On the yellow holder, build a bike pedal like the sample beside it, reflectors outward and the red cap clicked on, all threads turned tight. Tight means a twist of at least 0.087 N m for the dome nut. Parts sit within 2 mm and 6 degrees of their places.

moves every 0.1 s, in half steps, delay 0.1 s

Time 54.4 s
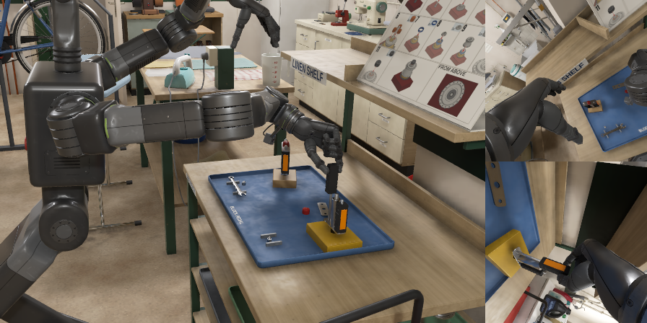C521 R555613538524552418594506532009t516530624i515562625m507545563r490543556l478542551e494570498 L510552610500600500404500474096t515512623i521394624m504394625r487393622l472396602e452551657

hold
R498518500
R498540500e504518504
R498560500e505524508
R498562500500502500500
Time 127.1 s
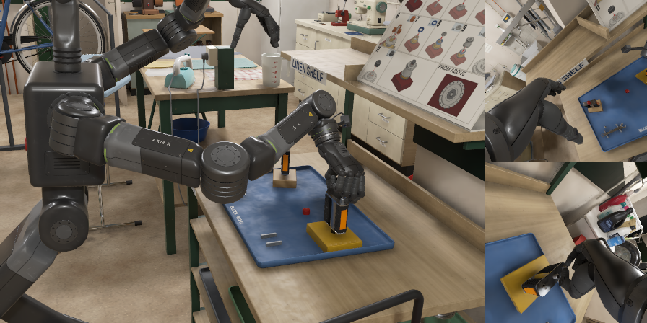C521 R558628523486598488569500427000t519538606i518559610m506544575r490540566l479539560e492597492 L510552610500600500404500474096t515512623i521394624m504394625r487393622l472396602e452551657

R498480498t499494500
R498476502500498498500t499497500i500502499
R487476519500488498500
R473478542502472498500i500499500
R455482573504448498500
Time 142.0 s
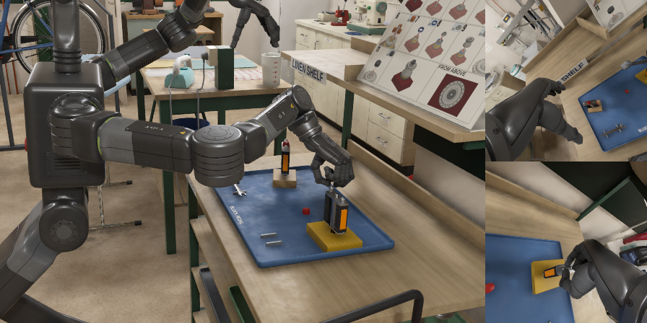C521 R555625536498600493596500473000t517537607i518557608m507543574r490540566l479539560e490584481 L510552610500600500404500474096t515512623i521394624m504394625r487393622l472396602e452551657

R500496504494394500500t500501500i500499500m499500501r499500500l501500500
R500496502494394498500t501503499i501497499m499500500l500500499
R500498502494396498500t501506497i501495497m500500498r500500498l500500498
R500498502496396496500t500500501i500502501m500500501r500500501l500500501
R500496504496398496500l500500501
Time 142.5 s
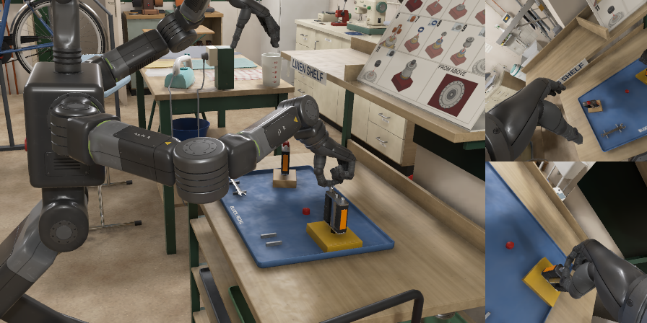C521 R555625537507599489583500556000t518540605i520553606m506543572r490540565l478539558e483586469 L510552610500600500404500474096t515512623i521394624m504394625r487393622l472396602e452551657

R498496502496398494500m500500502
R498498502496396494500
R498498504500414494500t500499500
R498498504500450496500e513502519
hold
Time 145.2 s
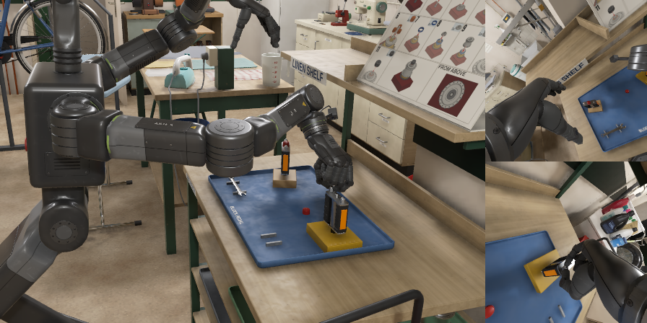C521 R554627537487598488570500428000t517537606i519557609m506544566r490541560l479540554e495585497 L510552610500600500404500474096t515512623i521394624m504394625r487393622l472396602e452551657

R498492500500386500500t501506496i501493496m500501498r500501498l500501498
R496500498500368500500t499497502i499504502m500500509r500500507l500499507
R500498498500368500500m500500510
R500498500500370500500r500499507
R500498502502376500500m500500502l500500502
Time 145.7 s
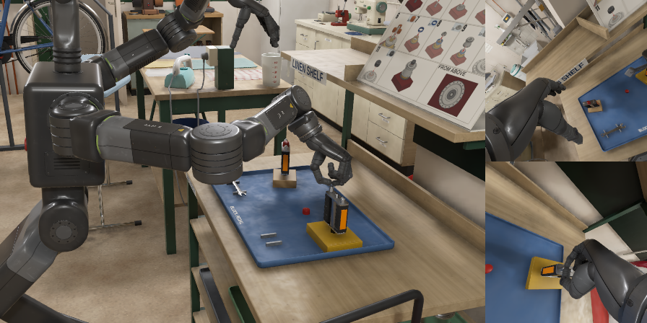C521 R555625536499598482600501501000t518539605i519555607m506543571r490540563l479539558e488583478 L510552610500600500404500474096t515512623i521394624m504394625r487393622l472396602e452551657

R500496504502388498500m500500501
R500496502502396498500
R500496502502398498500
R500496500502400500500
R500498502502404500500
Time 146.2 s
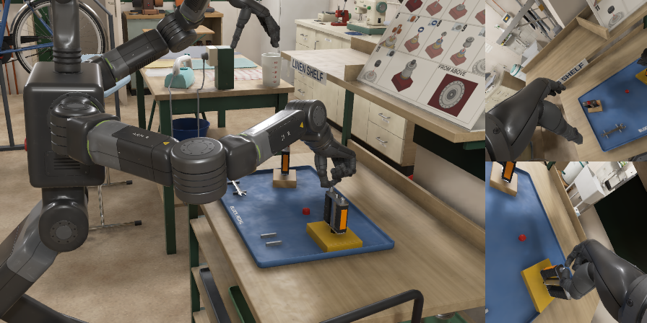C521 R555625537514598489560501580000t517538606i519557608m506543574r490540566l479539560e482586467 L510552610500600500404500474096t515512623i521394624m504394625r487393622l472396602e452551657

R498506502502432500500
R496514504500470500500e507506513
R496514502498522500500e491496487
R496510502498564500500e484488475
R498508502498590500500e484484475
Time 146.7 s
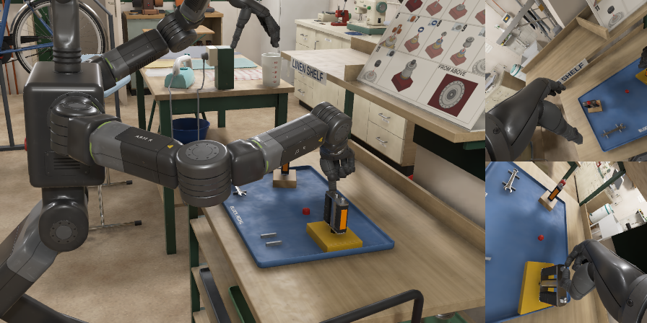C521 R556626537517599496523500597000t516537605i519557608m506543574r490540566l479539560e483588470 L510552610500600500404500474096t515512623i521394624m504394625r487393622l472396602e452551657

R498508502500596500500t502501502e493476487
R498508502500598500500
R496508502500602500500t503501503
R496508504498612500500i500498499
R496508504498622498500
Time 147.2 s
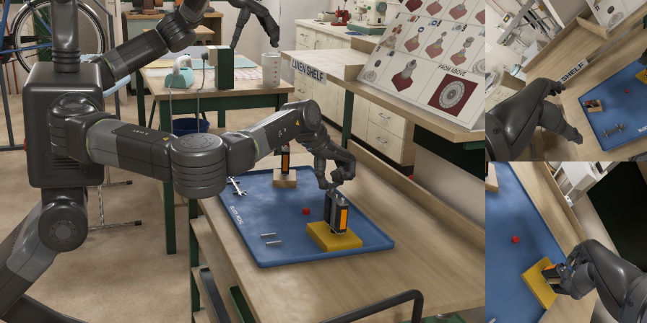C521 R555627536509599486583501555000t516538605i518558608m506543574r490540566l479539560e482584468 L510552610500600500404500474096t515512623i521394624m504394625r487393622l472396602e452551657

R498508504496628498500t503500503e546492588
R498508504498634498500i500497499e549492606
R498508504498638500500e546496620
R498506504496626500500
R498496502496584500500t504500503i501496498
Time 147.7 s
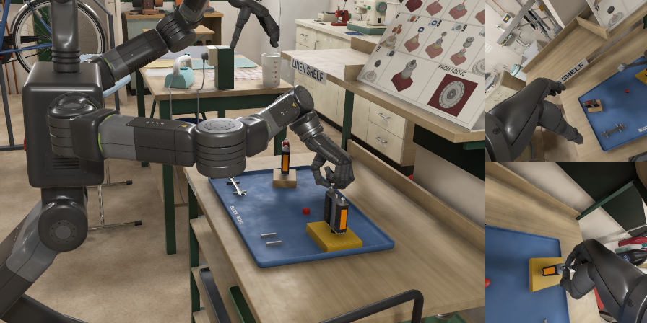C521 R554626536492599486590501457000t517538606i518558609m506543574r490540566l479539560e492582488 L509552610500600500404500474096t515512623i521394624m504394625r487393622l472396602e452551657

R498488502496526498500
R500488500498454498500t503499503
R498492500500402498500
R498496498500372498500t499500499
R498496498500366498500t498500498i500501501
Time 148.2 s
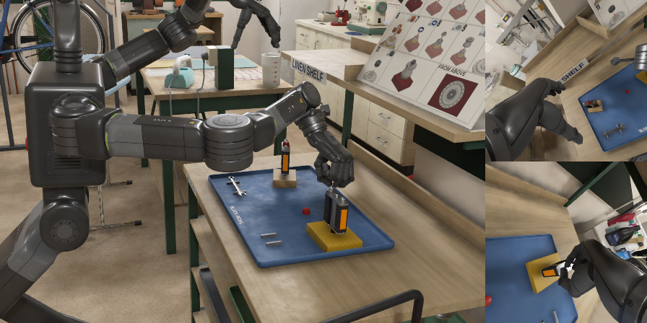C521 R555625537490598485587501451000t520537609i519554607m506543574r490540566l479539560e493582490 L510552611499600500404499474096t515512623i521394624m504394625r487393622l472396602e452551657

R500496500500368498500i499502501
R500496502502374498500t498500498e456508419
R500498502502382498500t499500499i499502501
R500496502502392498500
R500496502502398498500
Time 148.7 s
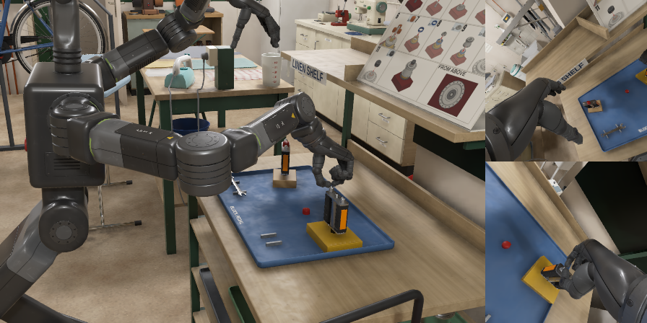C521 R555626537508598484586501551000t518538606i519556608m506543575r490540566l479539560e483584469 L510552610500600500404500474096t515512623i521394624m504394625r487393622l472396602e452551657

R500496502502402500500
R500496502500400500500
R498502504500420498500
R498512504502454498500
R496516502500502500500
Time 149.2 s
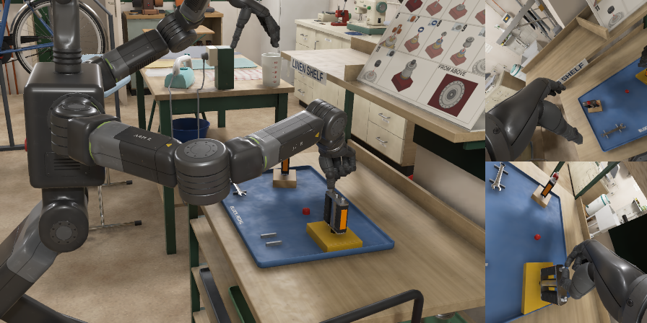C521 R556625537517599495524500597000t518538606i518556608m506543575r490540566l479539560e484588470 L510552610500600500404500474096t515512623i521394624m504394625r487393622l472396602e452551657

R496514500498550500500e485490479
R498508500498582500500
R498508502500596500500
R498502502500598500500t501501501e498476496
R496502502500598498500t501502501i500498499
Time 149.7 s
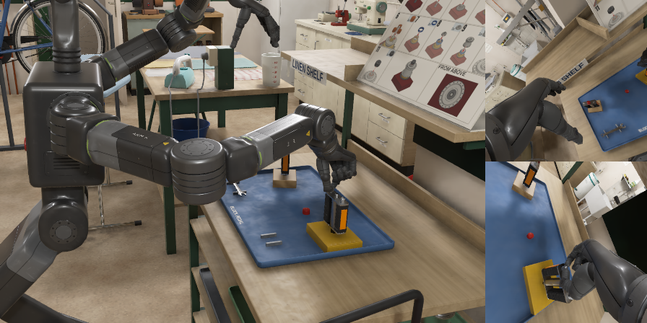C521 R556627537513599490557501582000t517536606i518557608m506543575r490540566l479539560e482586467 L510552610500600500404500474096t515512623i521394624m504394625r487393622l472396602e452551657

R496502502498606498500
R496502502498616498500
R496500502498626500500e543488577
R498500502498632498500t501503500
R498500502498636498500i501497499
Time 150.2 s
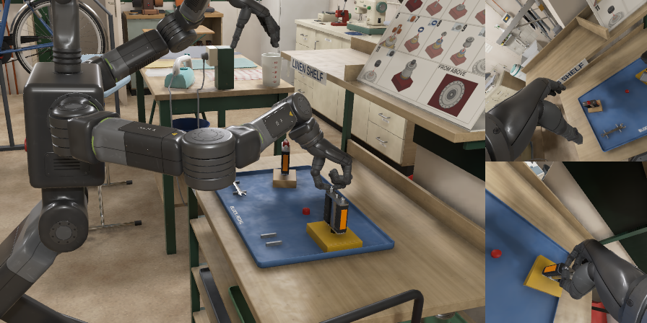C521 R555628536500599483600501508000t517537607i518558608m506543575r490540566l479539560e487582476 L510552610500600500404500474096t515512623i521394624m504394625r487393622l472396602e452551657

R496500502496636498500t502503500e541500623
R496492502496602498500
R496480502496554498500i500497498
R498480502498482498500t502503499i500496498
R500486500500420498500
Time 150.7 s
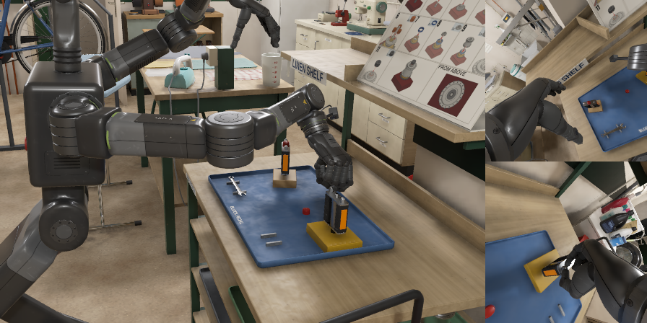C521 R554627537487598488569501428000t518537607i519558609m506543575r490540566l479539560e495581497 L510552610500600500404500474096t515512623i521394624m504394625r487393622l472396602e452551657

R498496498500380500500
R498498498500368500500t499499499i500501500
R500498500500368500500i500502501
R502498502502370498500t499498500
R500498502502380498500e461508433
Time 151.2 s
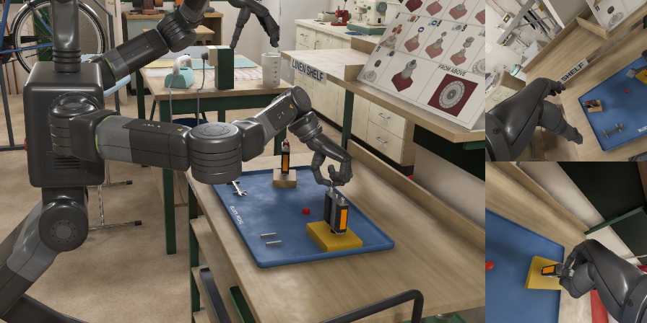C521 R555625536500598482600501505000t518539606i519555607m506543574r490540566l479539560e488582477 L510552610500600500404500474096t515512623i521394624m504394625r487393622l472396602e452551657

R500496502502388498500
R500496502502396500500
R500496502502400500500
R500498502502400500500
R500496504502408498500
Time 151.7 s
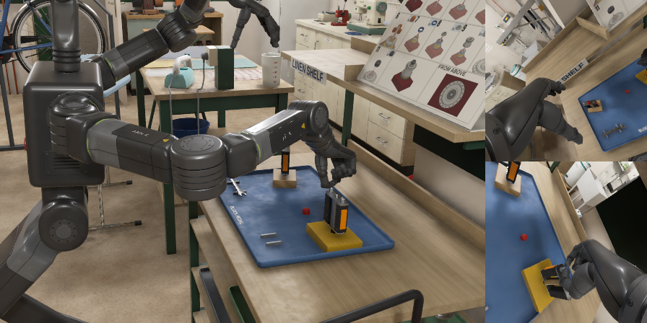C521 R556625537513599489557501582000t518538606i519556608m506543575r490540566l479539560e482585467 L510552610500600500404500474096t515512623i521394624m504394625r487393622l472396602e452551657

R498498504502438498500
hold
hold
hold
hold
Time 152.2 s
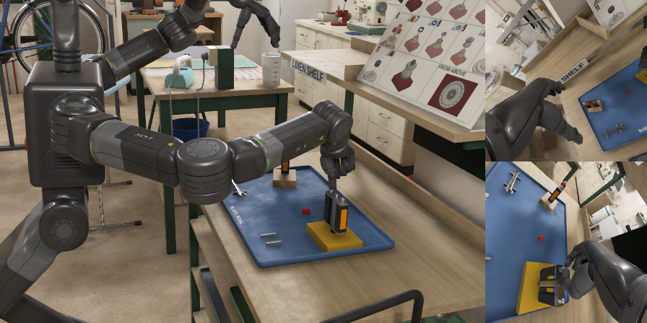C521 R556625537517598497518500598000t518538606i519556608m506543575r490540566l479539560e484587471 L510552610500600500404500474096t515512623i521394624m504394625r487393622l472396602e452551657

hold
R498506502
R498514500498504500500
R496514500498534500500
R496512500498568500500t500500501e486486475
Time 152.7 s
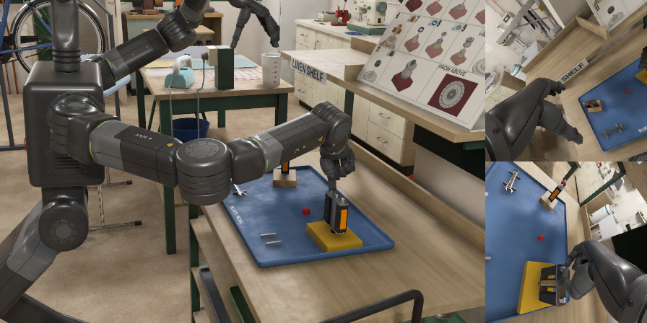C521 R556626537517598497520500598000t518537605i519557608m506543575r490540566l479539560e484588471 L510552610500600500404500474096t515512623i521394624m504394625r487393622l472396602e452551657

R496508500500590500500e486478475
R496506502500596500500t500500502e495486490
R498506502500598500500i500498499
R498506502500602500500t501500503
R498506500500612500500
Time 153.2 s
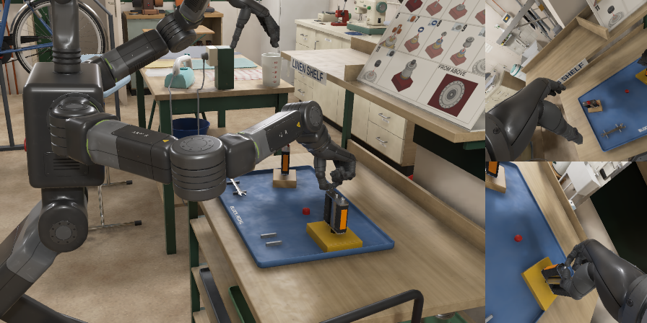C521 R555627536510599486579501561000t516537605i519558608m506543575r490540566l479539560e482585467 L510552610500600500404500474096t515512623i521394624m504394625r487393622l472396602e452551657

R498508500498622500500
R498508500498630500500i500497499
R498508502498636500500t502500503e548496608
R498508502498638498500i500497498e544498617
R496504502496624500500
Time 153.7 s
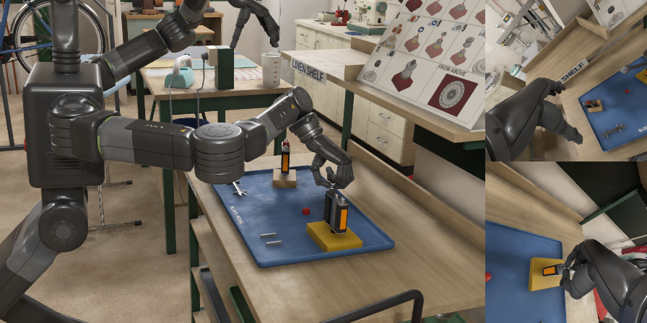C521 R554627536493599485594501465000t517537606i518558609m506543575r490540566l479539560e490584483 L510552610500600500404500474096t515512623i521394624m504394625r487393622l472396602e452551657

R496494500496580500500i500496498
R496486500498520500500
R498488498498448500500t502500502
R498494500500396500500t501500500
R496498498500372500500t500500498i500501500
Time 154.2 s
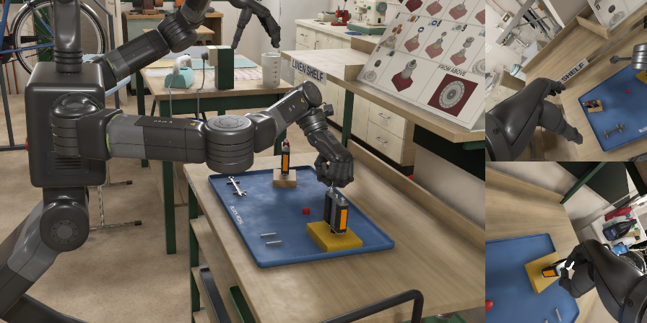C521 R555625537490598486583500444000t519538609i519554607m506543574r490540566l479539560e494583494 L510552611499600500404499474096t515512623i521394624m504394625r487393622l472396602e452551657

R498498498500366500500t499500498i500502501
R500496500500368500500
R500498502500374500500e456506421
R500498504502384498500
R500496502502392498500
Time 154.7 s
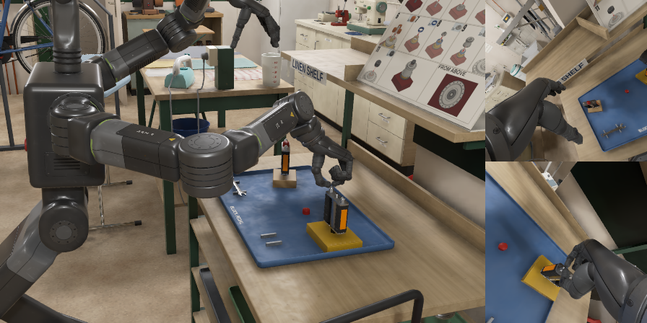C521 R555626536507598483590502545000t518538607i519556608m506543575r490540566l479539560e485585472 L510552610500600500404500474096t515512623i521394624m504394625r487393622l472396602e452551657

R500496502502398500500
R500496500502400500500
R500496502502400500500
R500502502502422500500
R498512504502458500500
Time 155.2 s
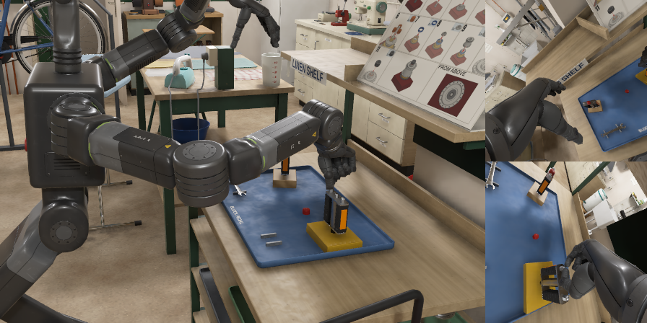C521 R556625537516599494528501596000t518538607i519556608m506543575r490540566l479539560e483588469 L510552610500600500404500474096t515512623i521394624m504394625r487393622l472396602e452551657

R496516502500508500500
R496512500498554500500
R496510500498584500500t500501500e482484473
R496510500498596500500e487474481
R496508500500598500500i499500501e498472496
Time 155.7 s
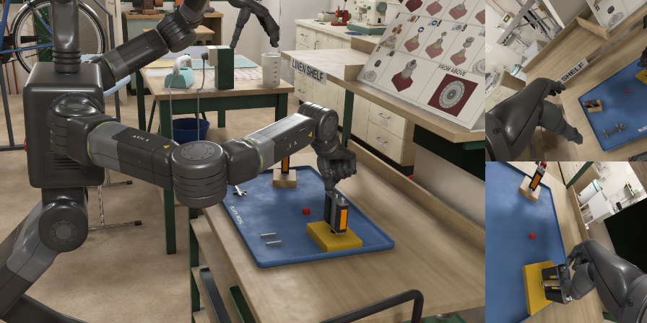C521 R556626537515599491551500586000t517537606i519557608m506543575r490540566l479539560e482588468 L510552610500600500404500474096t515512623i521394624m504394625r487393622l472396602e452551657

R496508500500600500500
R496508500498608500500
R496506502498618498500t502501502
R498506502498628498500i500498499e544492581
R498506502498634498500
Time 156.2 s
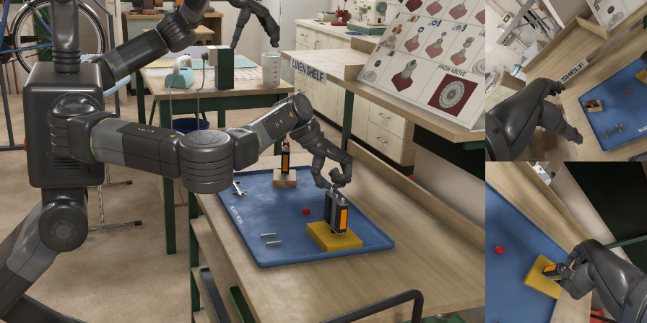C521 R555627536502599483599501516000t517538605i518558609m506543575r490540566l479539560e485584472 L510552610500600500404500474096t515512623i521394624m504394625r487393622l472396602e452551657

R498506502496636498500
R498506502496634498500t502501502e540504619
R498498502496598498500i500497498
R498486500498546500500
R500486500498474500500t503500503
